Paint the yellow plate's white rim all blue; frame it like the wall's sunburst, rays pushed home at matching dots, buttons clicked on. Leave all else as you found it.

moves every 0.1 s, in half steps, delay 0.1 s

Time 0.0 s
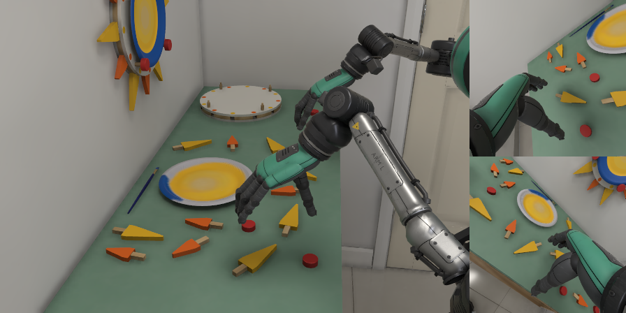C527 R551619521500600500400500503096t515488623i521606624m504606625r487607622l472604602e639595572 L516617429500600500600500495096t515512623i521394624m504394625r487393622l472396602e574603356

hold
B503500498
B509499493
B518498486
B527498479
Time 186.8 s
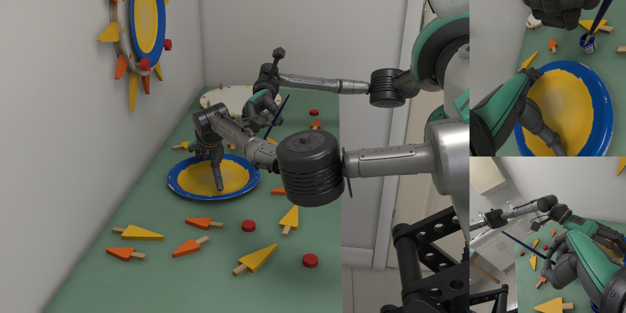C527 R520616517544536418415488449000t517538606i519554608m507545562r490543556l478542551e601614568 L484646513500600500523500403096t515537606i521370607m503370609r487369605l469375583e527589415

R491486554466508481500 L501498502502462499500
R496492551466508481500 L501500502500460500500
R499496543471508485500 L501498502500460500500e498478505
R499498534479506488500 L501500502500462500500
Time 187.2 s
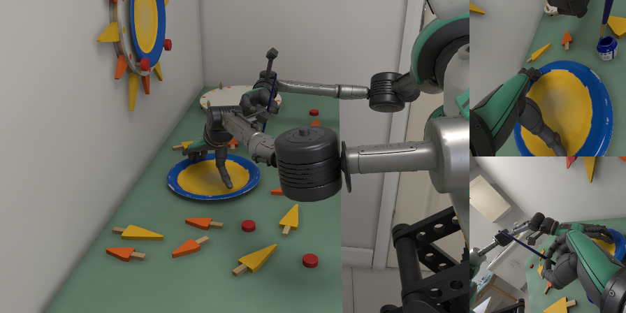C527 R518612527542510410410488457000t517538606i519554608m507545562r490543556l478542551e601616566 L484646513500600500548500412096t515537606i521370607m503370609r487369605l469375583e526586413

R499496521488502493500 L501506502500470500500
L502522499
R500500500 L502524499500504500500
R499500498500500500500 L500514500500522500500
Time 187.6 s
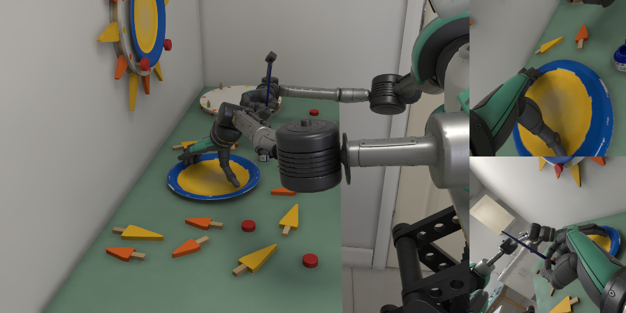C527 R517611532539498408409489461000t517538606i519554608m507545562r490543556l478542551e601617565 L484648513500600500565500424096t515537606i521370607m503370609r487369605l469375583e526584414

L501508497499526498500m501500500
L499508498499518498500m502500500
Lt499499500
R500500500 L502508499m503500501
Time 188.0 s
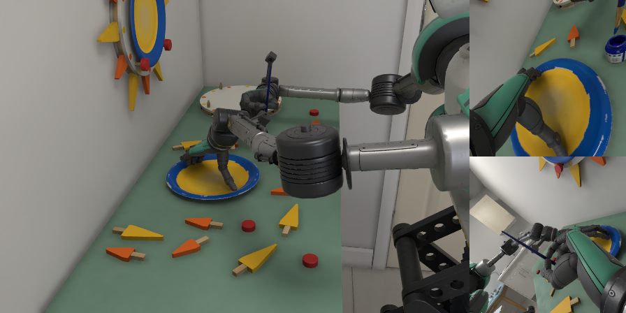C527 R517611532539498408409489461000t517538606i519554608m507545562r490543556l478542551e601617565 L484649513500600501555501416096t516537606i521370607m502370608r487369605l469375583e526585414

Lt498499500
R502500499
R501500488508498503500 Lt498499501
R500502473517496507500
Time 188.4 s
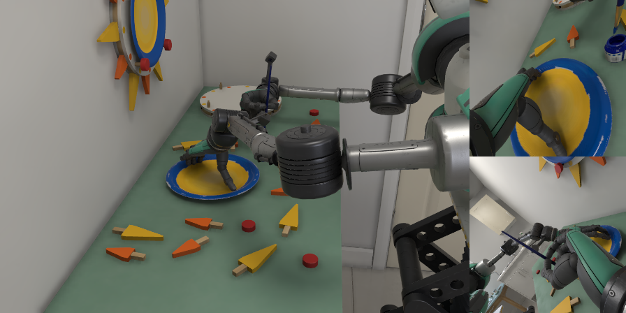C527 R518611532539498408409489461000t517538606i519554608m507545562r490543556l478542551e601617565 L484649513499600501555501416096t515536606i521370607m503369608r487369605l469375583e526586414

R502502459525494515500 Lm503501501
R505506451528492517500
R506510448533490517500e499486512
R506516448534492515500e499484512
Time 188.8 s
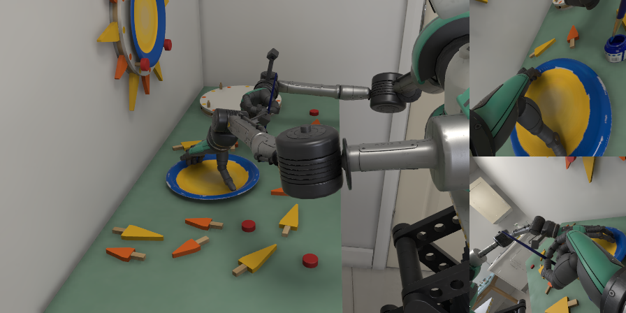C527 R518612525542515411411488456000t517538606i519554608m507545562r490543556l478542551e601616566 L484649513500600501555501416096t515536606i521370607m505369608r487369605l469375583e526586414

R507522450534492515500e500488509
R509524451533492517500e501490506 Lt500499501m500501501
R510528453533490517500
R510530453533490517500
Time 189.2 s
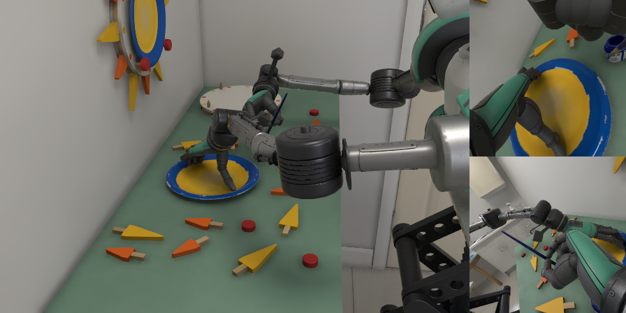C527 R520617514545539420415490448000t517538606i519554608m507545562r490543556l478542551e601613568 L484649513500600501554501416096t514536606i521370607m506369608r487369605l469375583e526586414

R509534455533492517500 Lm499501502
R508534458531492518500 L501506497
R508532463530492516500 L501496497t501499501
R507528465525494515500 L499486498497504499500m499501501
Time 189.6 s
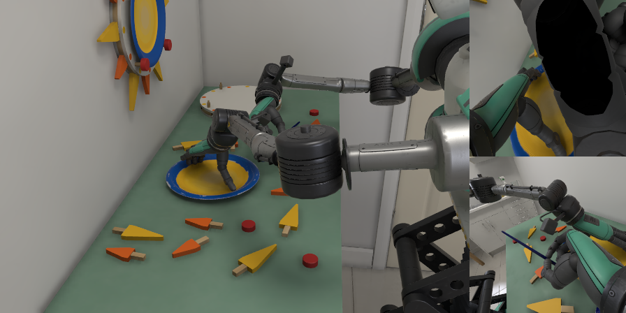C527 R522625506543561434420492440000t517538606i519554608m507545562r490543556l478542551e601612569 L484649513500600501554501416096t514536606i521370607m505369608r487369605l469375583e526586414

R506522475519496511500 L499484498500514500500
R505516484512496507500 L499486498500524500500t500501500m499500499
L498496496500530500500
R501502497 L499498498500532500500t500501499m500499499
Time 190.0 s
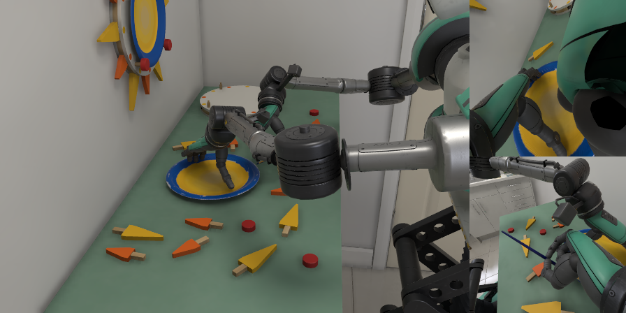C527 R523630501540573445423495437000t517538606i519554608m507545562r490543556l478542551e600612569 L484647513500600500547500412096t515536607i521370607m504370609r487369605l469375583e526585413

L499502498500534500500
L499502498500532500500
L499514498500520500500e504510509
L499522498500510500500e504508507
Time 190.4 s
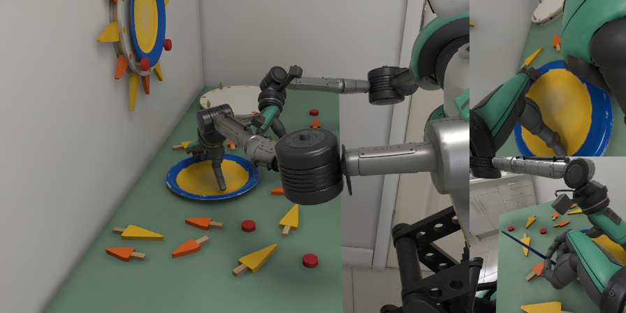C527 R523631501540574446423495436000t517538606i519554608m507545562r490543556l478542551e600612569 L484647512500600500526500403096t515536606i521370607m504370608r487369605l469375583e527588414

L501520497500512500500
L505510497500522500500
L507510496499530498500
L506508495499532498500
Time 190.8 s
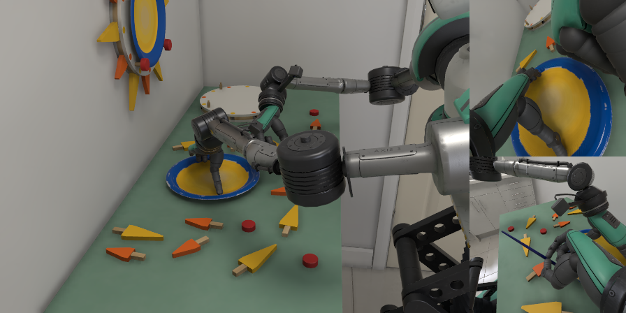C527 R523630501540574446423495436000t517538606i519554608m507545562r490543556l478542551e600612569 L484649512499600500515501401096t516537606i521370607m503369608r487369605l469375583e527590416

L506508495499532498500t499499501m502500501
L505508496500530500500t498499501
L505510497500520500500m502501501
hold
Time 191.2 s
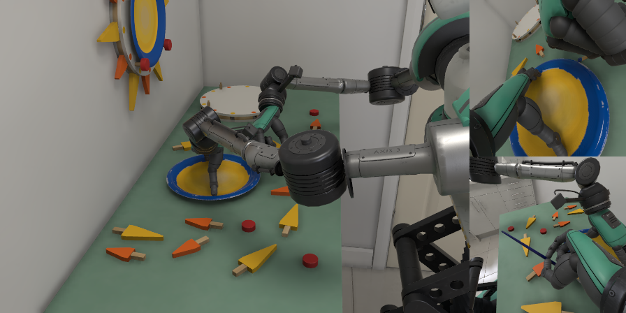C527 R523631501540574446423495436000t517538606i519554608m507545562r490543556l478542551e600612569 L485649512500600501495501400096t516537606i521370607m503369608r487369605l469375583e529592420

hold
hold
Lt498499501
hold
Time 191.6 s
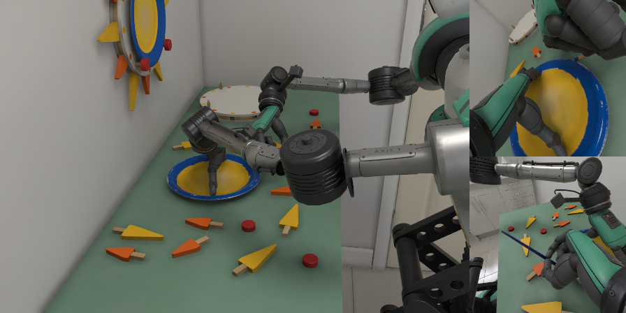C527 R523631501540574446423495436000t517538606i519554608m507545562r490543556l478542551e600612569 L486649512500600501491501400096t516537606i521370607m504370608r487369605l469375583e529592420

R502502504500498500500
R506506513498492501500
R509510518497490499500 Lt497498502
R507514514497492499500
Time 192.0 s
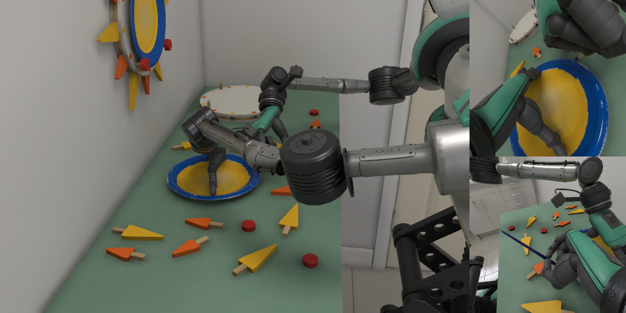C527 R524631502541574446425494435000t517538606i519554608m507545562r490543556l478542551e600612569 L486649512500600501491501400096t516537606i521370607m504370608r487369605l469375583e529592420

R504514498499500498500
R499510476500510500500
R495504462500516500500
R492500457500520500500
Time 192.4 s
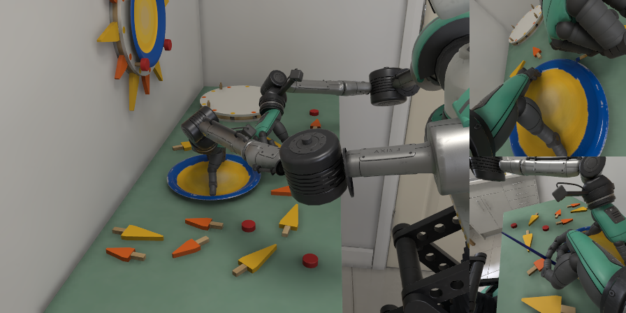C527 R525633501542573446425494434000t517538606i519554608m507545562r490543556l478542551e601613568 L486649512500600501491501400096t515537606i521370607m504370608r487369605l469375583e529592420

R491500458500522500500
R488500457500522500500
R490494467498518501500 Lm500501502
R496484482
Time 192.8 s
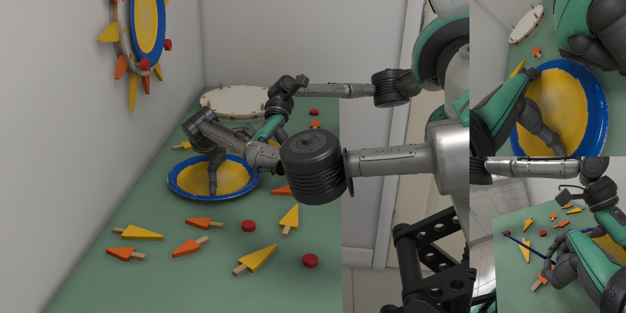C527 R523633493534573441416494446000t517538606i519554608m507545562r490543556l478542551e602614568 L486649512500600501491501400096t515537606i521370607m504370608r487369605l469375583e529592420

R499480512500496500500
R498484541502480499500
R493492563500468500500
R491500567497462499500 Lm500501501
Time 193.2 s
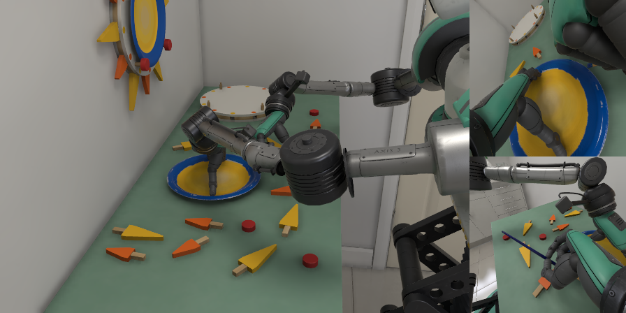C527 R523630494534573441417494445000t517538606i519554608m507545562r490543556l478542551e601613568 L486649512500600501491501400096t515537606i521370607m504370609r487369605l469375583e529592420

R486508562499464498500
R483518555502466499500
R483522542500472500500
R489520523500482500500 Lt498498502m500501500
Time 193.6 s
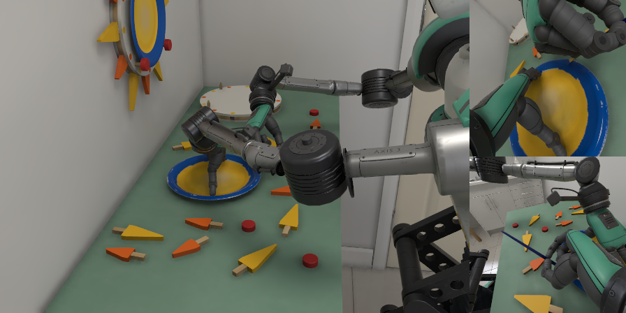C527 R521632507548573451433494426000t517538606i519554608m507545562r490543556l478542551e593613566 L486649512500600501491501400096t515537606i521370607m504370609r487369605l469375583e529592420

R493516517502486499500
R490508529502482499500
R485504543500474500500
R481500547500470500500 Lm500500501
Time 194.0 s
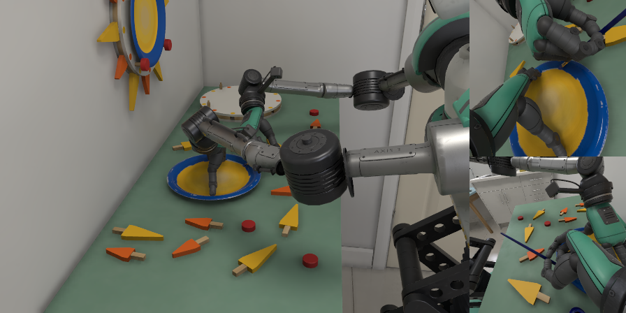C527 R519635512554573457443494418000t517538606i519554608m507545562r490543556l478542551e587613563 L486649512500600501491501400096t515537606i521370607m504370608r487369605l469375583e529592420

R479500544502470499500
R477500540502472499500
R477500536500474500500e443464474
R476500532500474500500e442456473
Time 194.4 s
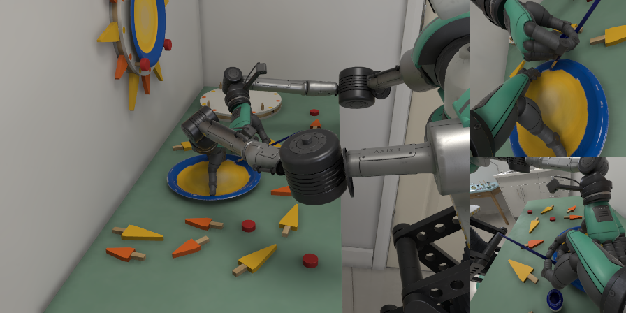C527 R516635522561573469460494408000t517538606i519554608m507545562r490543556l478542551e576609558 L486649512500600501491501400096t515536606i521370607m504369608r487369605l469375583e529592420

R480500523502480499500e454462478
R488500512502490499500e476480487
R497492504e494488501
R498474501e503484510 Lm499501501
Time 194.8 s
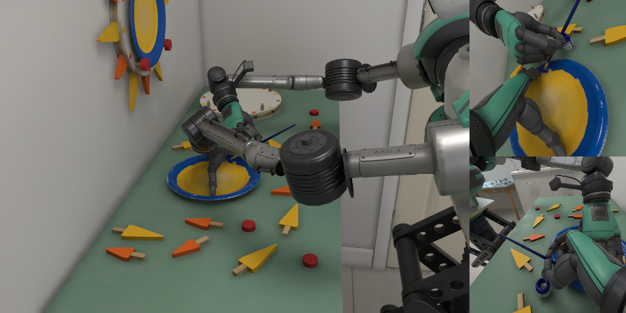C527 R512635527565573477473494404000t517538606i519554608m507545562r490543556l478542551e567602553 L486649512500600501491501400096t515536606i521370607m504369608r487369605l469375583e529592420

R498468501e502482513 L499510498
R498482501500500500500t503520490e502490508 Lt499498502
hold
hold
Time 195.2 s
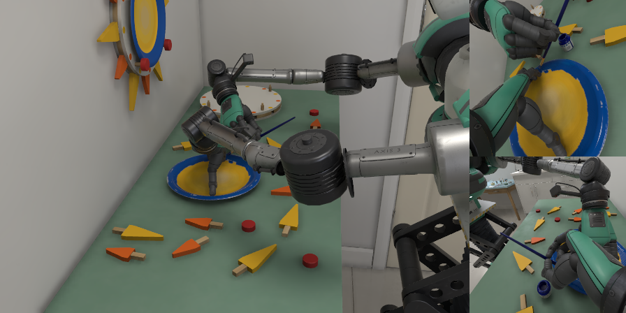C527 R512630527565573478473494404000t517538606i519554608m507545562r490543556l478542551e567599555 L486649512500600501491501400096t515536606i521370607m504370608r487369605l469375583e529592420

hold
hold
Lm499500500
R497502499
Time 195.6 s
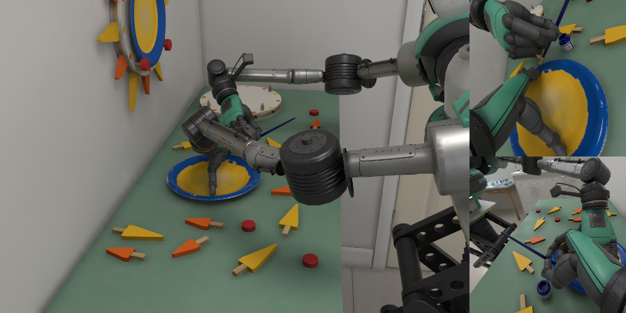C527 R512630527565573478473494404000t517538606i519554608m507545562r490543556l478542551e567599555 L486649512500600501491501400096t515537606i521370607m504370608r487369605l469375583e529592420

hold
hold
hold
R504488509e508490512 L505508496
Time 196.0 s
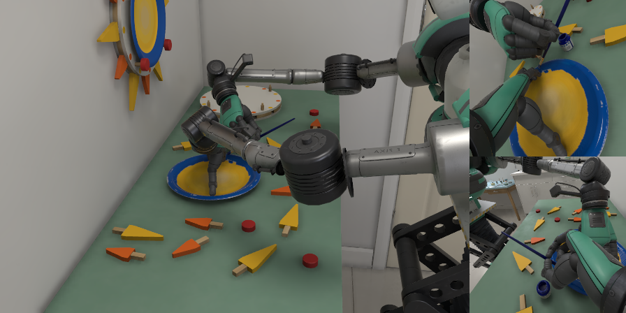C527 R512630527565573478473494404000t517538606i519554608m507545562r490543556l478542551e567599555 L486649512500600500491500400096t515537606i521370607m504370608r487369605l469375583e529592420

R511478519e514482524 L513508496
R516472523e519482526 L518508496
R518472523 L520510495m501501501
R509472518501504502500 L522508494t503498501
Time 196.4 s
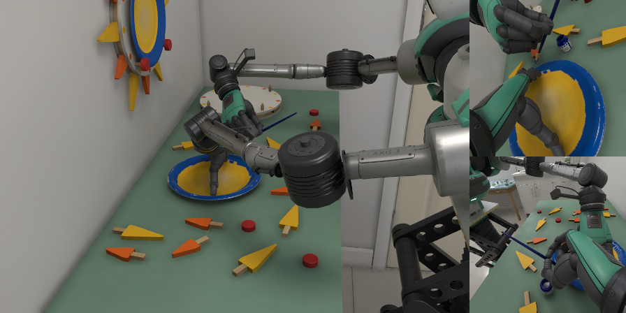C527 R514627529565573478473494404000t517538606i519554608m507545562r490543556l478542551e569597559 L487649511500600500491500400096t511536606i521370607m502369608r487369605l469375583e528592418

R500478513502510504500 L522506494499500498500t504498501m502501501
R479490499504520507500 L513492496t506498501
R461502488505530511500 L508472494500498500500m502500501
R447510479507536514500 L506450479500492500500t504500501e487470460
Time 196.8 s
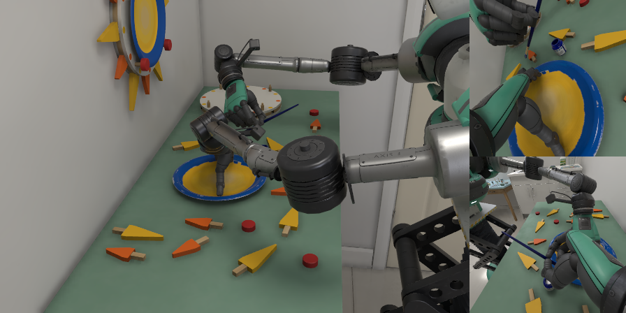C527 R514623532561575474467495406000t517538606i519554608m507545562r490543556l478542551e572595562 L491649511500600500490500400096t514535607i521370607m504370608r487369605l469375583e528592415

R443512474508538516500 L508436458500484500500t500502500m500499500
R440512469510538515500 L511444428500474500500t499502499
R440514469512540514500 L517460403500466500500
R440516469513540514500 L519470388502462499500t499501499m500500499e506470368
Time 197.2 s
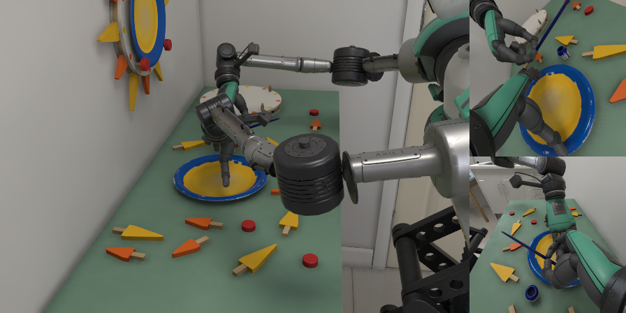C527 R502625527546582465445495417000t517538606i519554608m507545562r490543556l478542551e573596563 L492638503499600500501500400096t516536607i521370607m504370609r487369605l469375583e525586402

R440514469513540514500 L521470387501462497500e518468373
R440514469513540514500 L521470387499462498500e528470384
R440516469515540513500 L519470388497462499500e538474390
R439516467516540510500 L519470388499462498500e546476398
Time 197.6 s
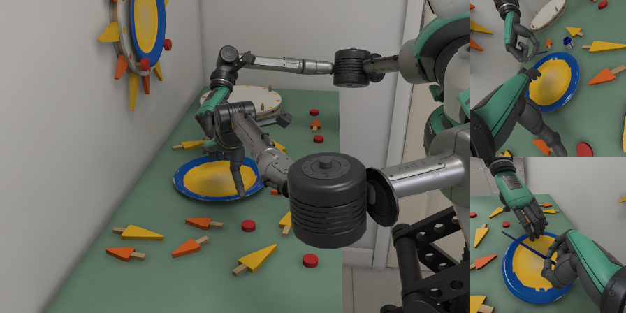C527 R489628520529588462425497434000t517538606i519554608m507545562r490543556l478542551e574597563 L496632481500600501527501404096t515536606i521370607m504370608r487369605l469375583e528580376

R439514467516540510500 L519472388499462498500
R439514466516540510500 L519472388499460498500
R439514466517538507500 L520472390497462499500
R439514466519538506500 L518474400497466499500
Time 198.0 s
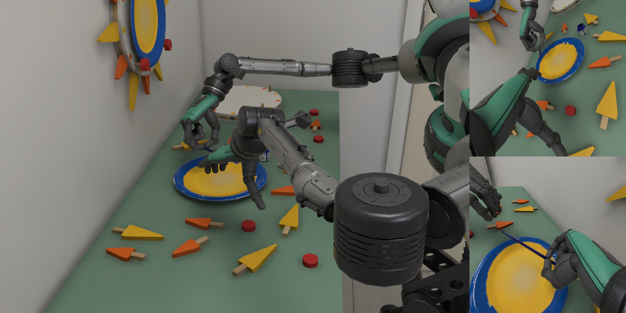C527 R477632514514593466410498456000t517538606i519554608m507545562r490543556l478542551e572597561 L500626458500600501552501414096t515536606i521370607m504370608r487369605l469375583e539576356

R437514466518540505500 L513476413497470499500
R437514466518540505500 L507482437497478499500
R437516466520540504500 L505490460499486498500
R438516468519540502500 L502496481
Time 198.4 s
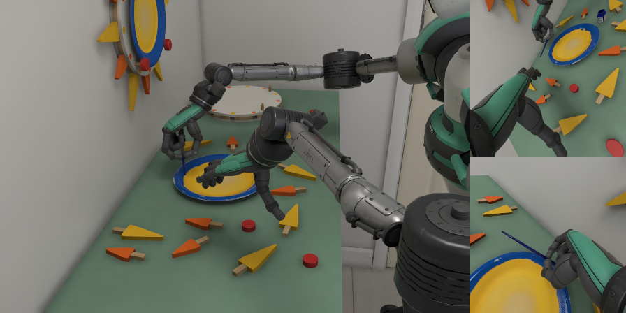C527 R464635508504597475402499481000t517538606i519554608m507545562r490543556l478542551e565596554 L503622441500600500569501427096t515536606i521370607m504370608r487369605l469375583e551574343

R440514469518538500500
R449510474515532499500
R461508479513524500500
R473504486509518500500
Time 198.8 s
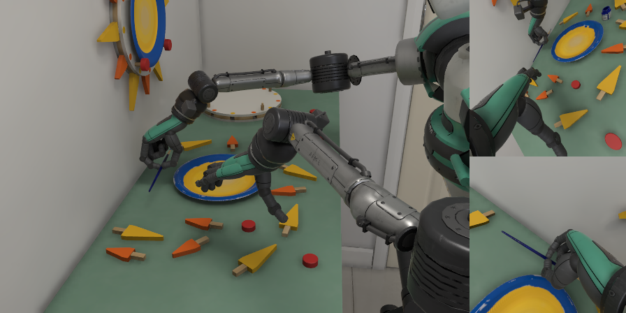C527 R452638502499599485400500506000t517538606i519554608m507545562r490543556l478542551e555593542 L503621438500600501571500429096t515536606i521370607m504370608r487369605l469375583e553574342

R485504492505512502500
R494500496503506501500
hold
hold
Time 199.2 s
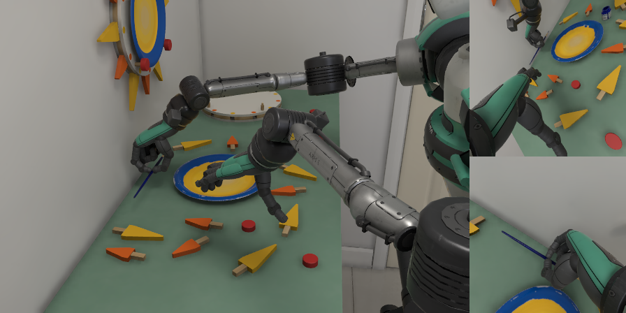C527 R448639500498599490401500515000t517538606i519554608m507545562r490543556l478542551e552592535 L503621438500600500570500429096t515536606i521370607m504370608r487369605l469375583e553574342

R500500500
hold
hold
R500516496500506500500
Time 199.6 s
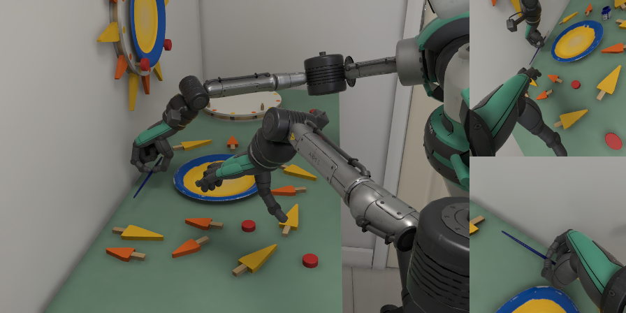C527 R448639500498599490401500515000t517538606i519554608m507545562r490543556l478542551e552592535 L503621438500600500570500429096t515536606i521370607m504370608r487369605l469375583e553574342

R499532494500512500500
R501536493500514500500
R501528497501510502500
R501520497500506500500
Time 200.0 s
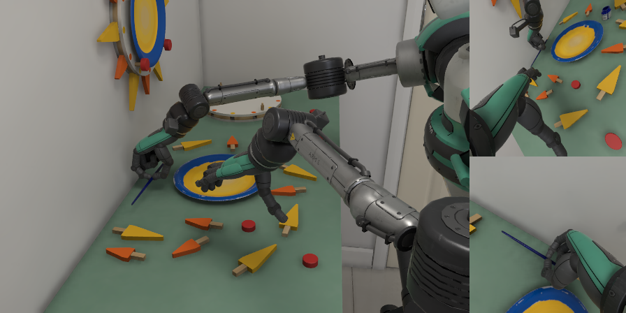C527 R448643499498599490402500521000t517538606i519554608m507545562r490543556l478542551e552594533 L503621438500600500570500429096t515536606i521370607m504370608r487369605l469375583e553574342

R500518500500502500500
R500514500
R500516500
R500514500
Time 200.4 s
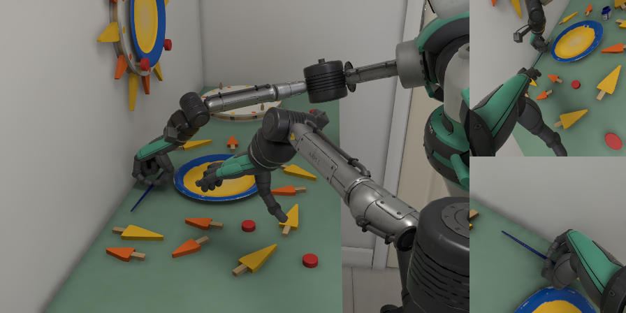C527 R448647499497599490403500524000t517538606i519554608m507545562r490543556l478542551e552596532 L503621439500600500570500429096t515536606i521370607m504370608r487369605l469375583e553574342

R501514502t504520490
R501510502
hold
hold
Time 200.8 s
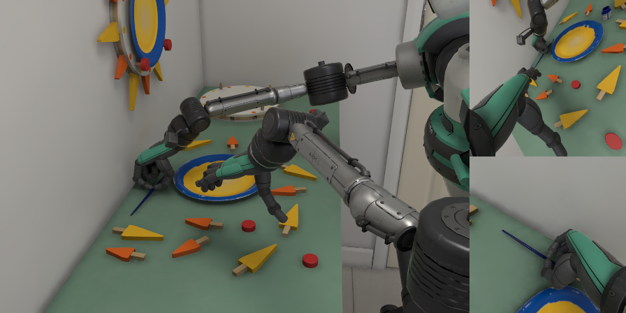C527 R448650499497599490403500523000t518538606i519554608m507545562r490543556l478542551e552597532 L503621439500600500570500429096t515536606i521370607m504370608r487369605l469375583e553574342

hold
hold
R502498499
R502496499
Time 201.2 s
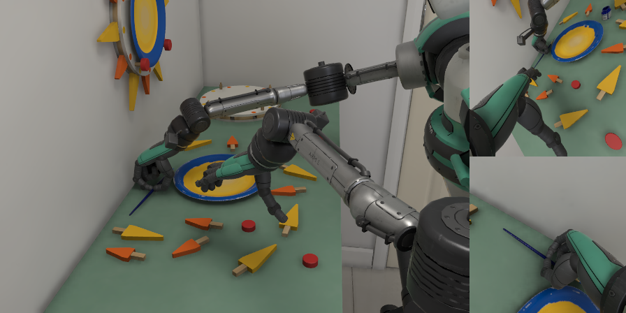C527 R448650499497599490403500523000t518538606i519554608m507545562r490543556l478542551e552597531 L503621439500600500570500429096t515536606i521370607m504370608r487369605l469375583e553574342

hold
hold
hold
Rt501515493i505480482
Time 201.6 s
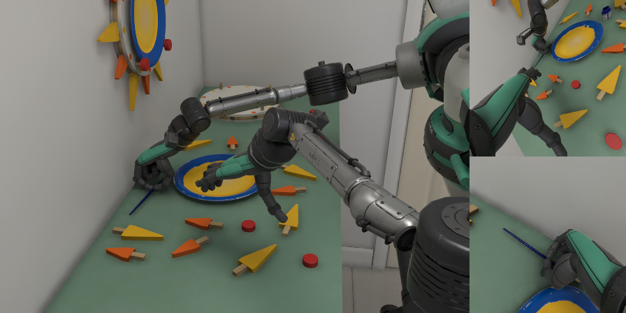C527 R448650499497599490403500523000t519538606i519554608m507545562r490543556l478542551e552597532 L503621439500600500570500429096t515536606i521370607m504370608r487369605l469375583e553574342

Rt500505498i501492494
Rt500499500i500501500
hold
Rt500498500i500502500
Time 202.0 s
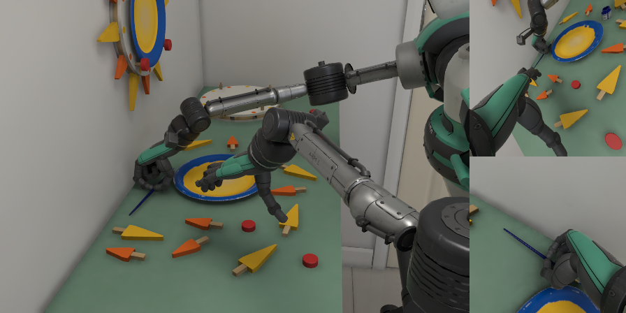C527 R448650499497599490403500523000t518538607i519554608m507545562r490543556l478542551e552597532 L503621439500600500570500429096t515536606i521370607m504370608r487369605l469375583e553574342

Rt500497501i500503500
Rt500494500i499508500m500499502r500499501l500499501
Rt499489501i498512500m500499506r500498504
Rt499492500l501498505
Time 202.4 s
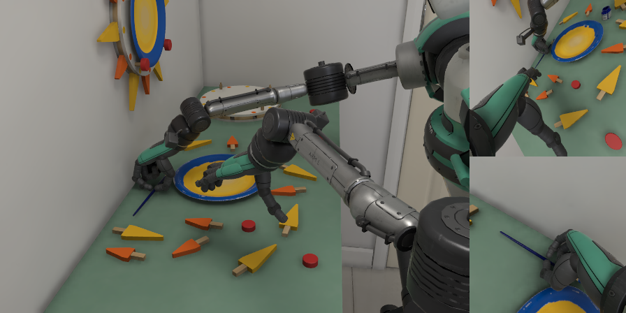C527 R448650499497599490403500523002t518534607i519558608m507545563r490543556l478541551e552597532 L503621439500600500570500429096t515536606i521370607m504370608r487369605l469375583e553574342

Rm500500506r500498507l501499504
Rm500500506r500499505
Rr500500504l501499503
Rt500500499m499500504r500500502l501499503
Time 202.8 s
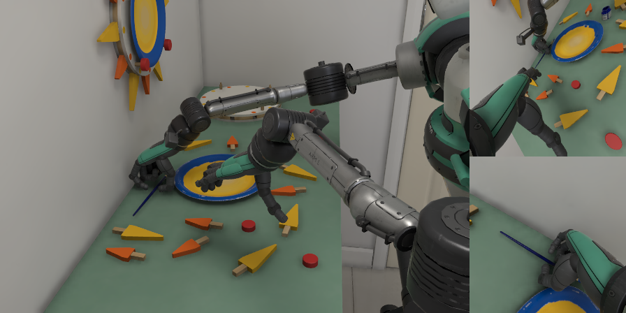C527 R448650499497599490403500523014t518527607i517567608m507544570r490540563l478540555e552597532 L503621439500600500570500429096t515536606i521370607m504370608r487369605l469375583e553574342

Rr500500502
Rl500500502
hold
R502498499
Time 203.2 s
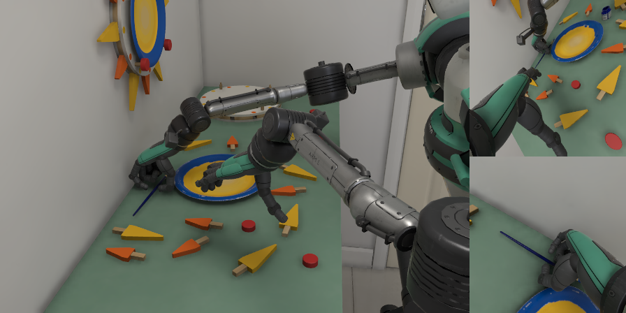C527 R448650499497599490403500523014t518527606i517568608m506544574r490540566l479539558e552597532 L503621439500600500570500429096t515536606i521370607m504370608r487369605l469375583e553574342

hold
R501494502
R501484502
R500468500
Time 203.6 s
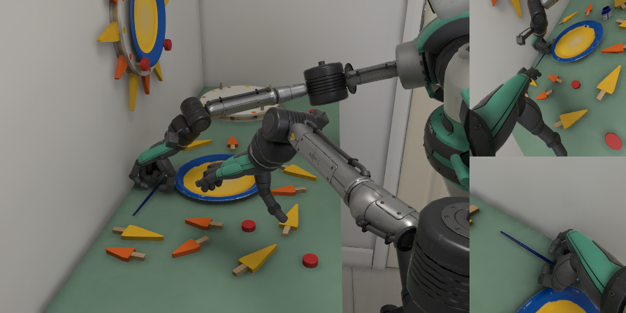C527 R448650499497599490403500523014t518527606i517568608m506544574r490540566l479539559e552597532 L503621439500600500570500429096t515536606i521370607m504370608r487369605l469375583e553574342

R505450502
R515440508500502500500
R545446525502504499500e522484563
R575462544504506498500
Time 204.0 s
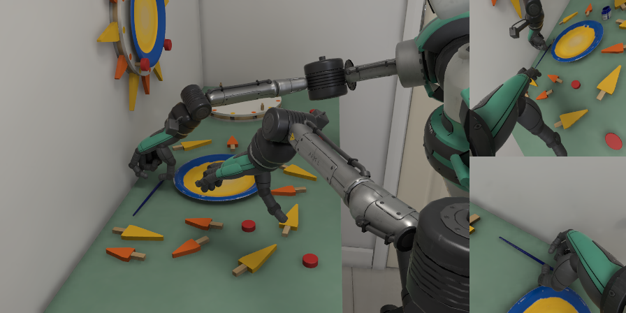C527 R450641500497599490403499524014t518527606i517568608m506544574r490540566l479539559e553594535 L503621438500600500570500429096t515536606i521370607m504370608r487369605l469375583e553574342

R597474557505508497500
R605476560505508497500
R607474559505508497500
R607476559505508496500
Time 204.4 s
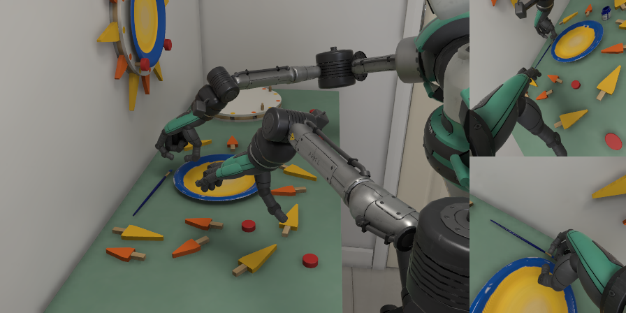C527 R467634510497600494404499529014t518527606i517568608m506544574r490540566l479539559e563594553 L503621439500600500570500429096t515536606i521370607m504370608r487369605l469375583e553575342

R605476560505508496500e575482572
R604476558505508496500e579476566
R599478556505508496500
R589480550505506496500
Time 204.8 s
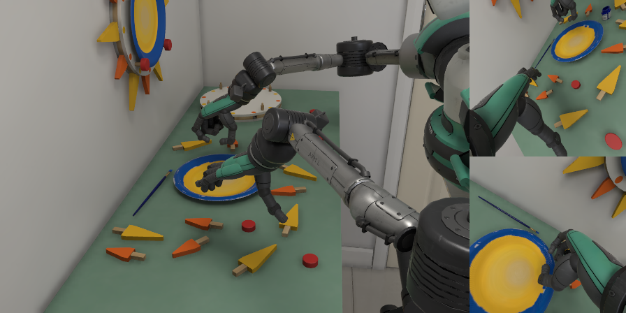C527 R488629522498600498406499534014t518527606i517568608m506544574r490540566l479539559e578591568 L503621439500600500570500429096t515536606i521370607m504370608r487369605l469375583e553575342

R567486536503504496500
R543490524501504497500
R521496512
R507500505
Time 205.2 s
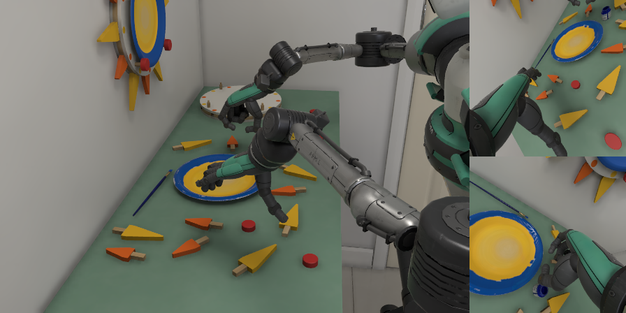C527 R502626529499600500407499537014t518527606i517568608m506544574r490540566l479539559e591588575 L503621439500600500570500429096t515536606i521370607m504370608r487369605l469375583e553574342

hold
hold
hold
Rt500499502i500501502m500500501
